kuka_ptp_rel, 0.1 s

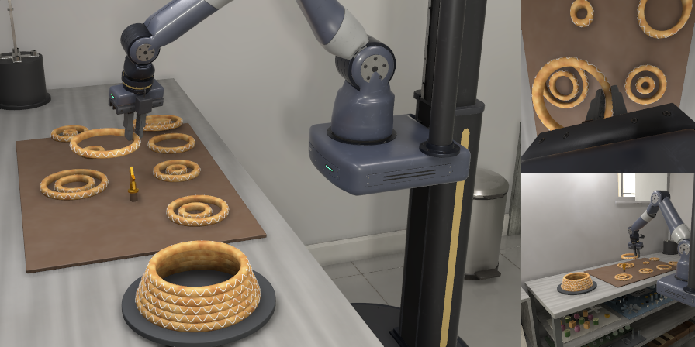R joints 3 45 78 -18 53 79, 582 -86 120, 8 -25 -96, -95 -30 0, 15. Torso joints 526. Base. Camera 808 1578 725, -28 -88 -39, -95 30 0

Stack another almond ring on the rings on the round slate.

PTP_REL {A1 -3.41, A2 -0.51, A3 0.86, A4 -0.75, A5 0.35, A6 2.36}
GRIP(0.2)
